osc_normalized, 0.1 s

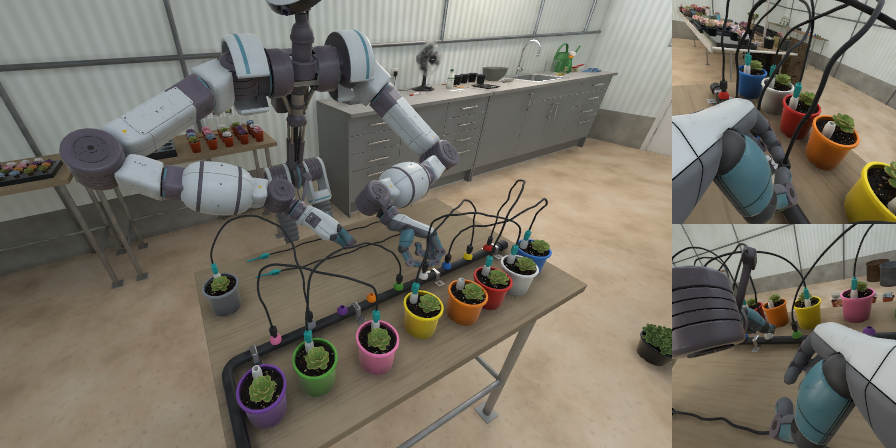R 466 -45 82, -1 71 -71, 100 1 0, 10, tips 24 36 133, 26 80 135, 9 54 93. L 675 81 62, 65 -23 -72, -34 -94 0, 0, tips 26 -44 133, 27 -72 135, 9 -56 79. Base. Camera 1145 -427 637, -75 37 -54, 46 89 -3

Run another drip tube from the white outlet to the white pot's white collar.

[0.000, 0.000, 0.000, 0.000, 0.000, 0.000, 0.83, 0.000, 0.000, 0.000, 0.000, 0.000, 0.000, 0.000, 0.000, 0.000, -0.001, 0.000, -0.011, 0.000, 0.000, 0.000, 1.00, 0.000, 0.000, 0.000, 0.000, 0.000, 0.000, 0.000, 0.000, 0.000, 0.000, 0.000, 0.000]
